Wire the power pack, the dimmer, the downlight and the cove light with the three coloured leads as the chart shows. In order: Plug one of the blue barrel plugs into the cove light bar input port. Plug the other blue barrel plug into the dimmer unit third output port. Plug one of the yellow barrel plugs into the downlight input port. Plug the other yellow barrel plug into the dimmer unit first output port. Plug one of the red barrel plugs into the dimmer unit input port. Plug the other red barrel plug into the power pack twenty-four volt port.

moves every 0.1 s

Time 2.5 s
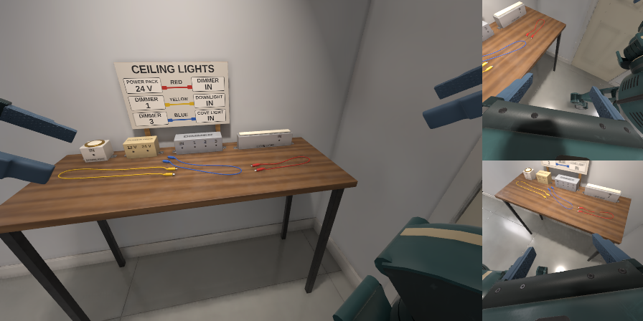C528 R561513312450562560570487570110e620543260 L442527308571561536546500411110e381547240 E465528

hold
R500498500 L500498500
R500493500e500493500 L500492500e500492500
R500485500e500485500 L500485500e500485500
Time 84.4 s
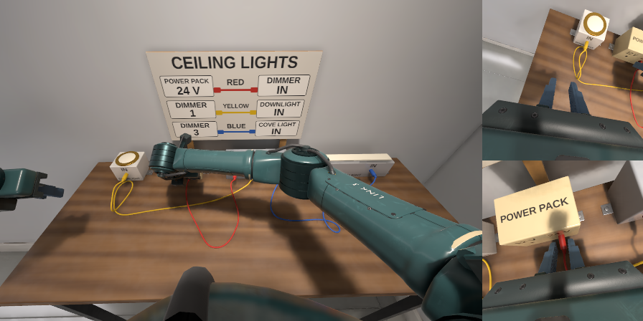C542 R458618365501585553600500497026e528565315 L388590324495587550599500510026e363544226 E488542

hold
R500500500
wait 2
R500491495
R500480489
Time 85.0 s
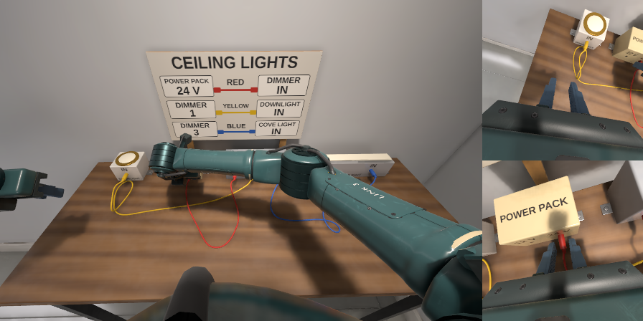C542 R458617364501585553600500497026e529564315 L388590324495587550599500510026e363544226 E488542

R501470483
R501466478
R501464472
R501464469
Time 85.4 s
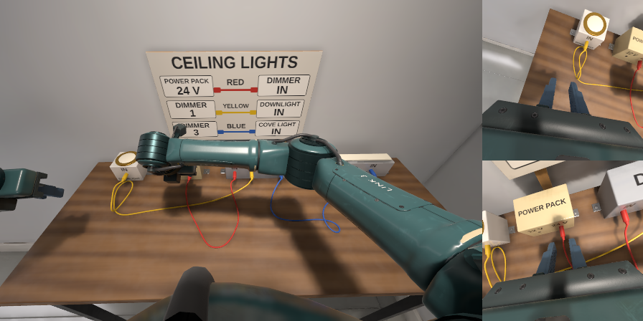C542 R458604355501585553600500497026e531560318 L388590324495587550599499510026e363544226 E488542

R501467469e500480505
R501474470e498480504
R502482474e497486502
R501489479e497490501
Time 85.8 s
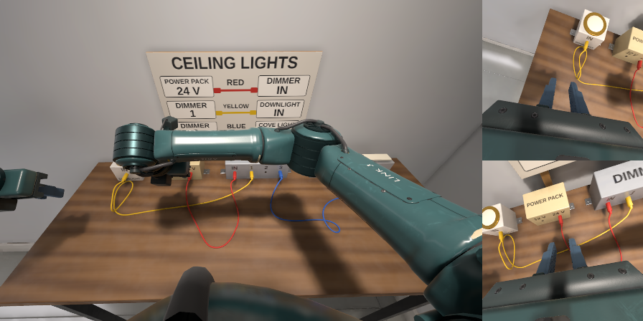C542 R458593343501585553600500497026e531553319 L388590324495587550599500510026e363544226 E488542

R500494489e498491501
R500498496
hold
hold
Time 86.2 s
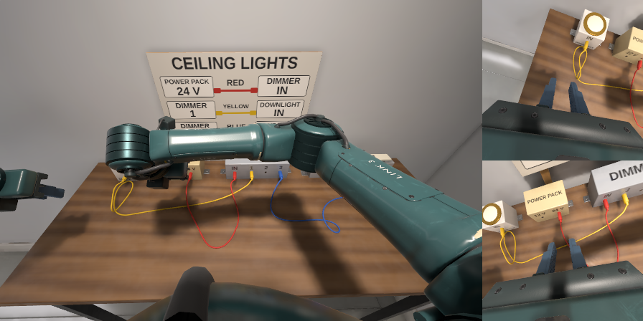C542 R458591340501585553600500497026e531551320 L388590324495587550599500510026e363544226 E488542

hold
hold
hold
hold
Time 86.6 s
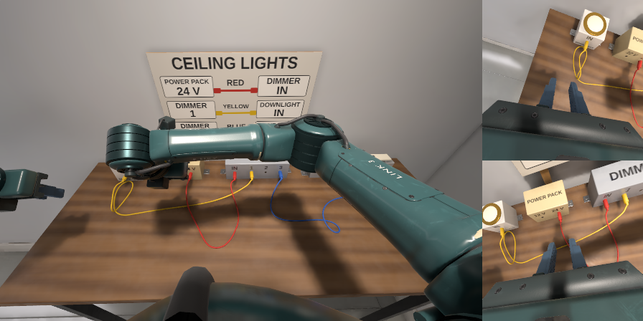C542 R458591340501585553600500497026e531551320 L388590324495587550599500510026e363544226 E488542

hold
hold
hold
hold
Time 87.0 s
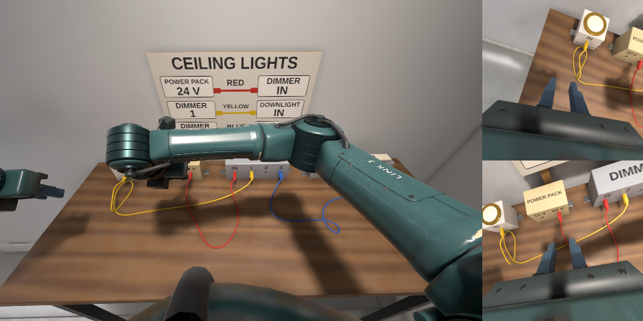C542 R458591340501585553600500497026e531551320 L388590324495587550599500510026e363544226 E488542

done
